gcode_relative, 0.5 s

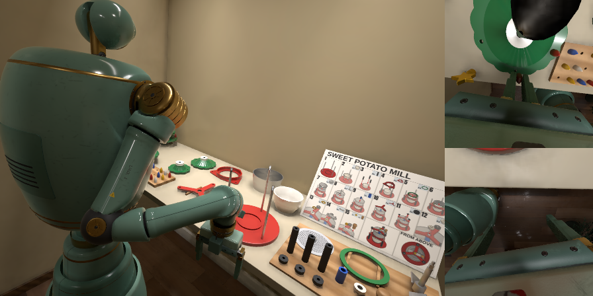R 60 -449 0, 0 0 -100, 0 -100 0, 110. L 390 244 93, 0 -1 -100, -32 -95 1, 13. Base. Camera -387 -610 508, 87 37 -32, 42 -90 11

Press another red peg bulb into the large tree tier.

T2 G91 G1 X0.7 Y5.2 Z-1.6 A0.2 B0.1 C0.1 S0.0
